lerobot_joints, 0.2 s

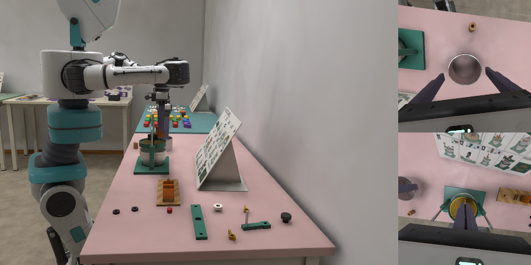R joints 95 24 -90 107 -85 90 104, 395 -54 179, 0 0 -100, -36 -93 0, 3. L joints 104 36 -121 92 101 -67 46, 496 201 91, 0 0 -100, 10 99 0, 128. Torso joints 385. Base. Camera -62 -1310 474, 45 87 -23, 89 -45 4
{"right_j1.pos": 95.0, "right_j2.pos": 24.0, "right_j3.pos": -90.3, "right_j4.pos": 107.2, "right_j5.pos": -85.1, "right_j6.pos": 90.3, "right_j7.pos": 104.0, "right_grip.pos": 2, "left_j1.pos": 103.7, "left_j2.pos": 35.5, "left_j3.pos": -120.6, "left_j4.pos": 92.3, "left_j5.pos": 101.1, "left_j6.pos": -67.4, "left_j7.pos": 45.7, "left_grip.pos": 100, "t1.pos": 384.8, "forward.pos": 0.0, "left.pos": 0.0, "turn_left.pos": 0.0}

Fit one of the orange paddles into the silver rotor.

{"right_j1.pos": 94.5, "right_j2.pos": 24.1, "right_j3.pos": -90.7, "right_j4.pos": 107.4, "right_j5.pos": -85.7, "right_j6.pos": 89.9, "right_j7.pos": 104.1, "right_grip.pos": 0, "left_j1.pos": 103.7, "left_j2.pos": 35.5, "left_j3.pos": -120.6, "left_j4.pos": 92.3, "left_j5.pos": 101.1, "left_j6.pos": -67.4, "left_j7.pos": 45.7, "left_grip.pos": 100, "t1.pos": 384.8, "forward.pos": 0.0, "left.pos": 0.0, "turn_left.pos": 0.0}
